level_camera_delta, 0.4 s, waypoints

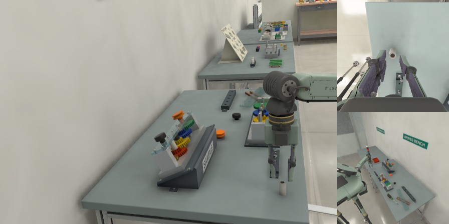R 259 496 856, 0 100 0, -95 0 31, 30. Base. Camera 568, -4 32 95, 99 11 0

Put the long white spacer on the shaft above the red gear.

R500535499499500500500
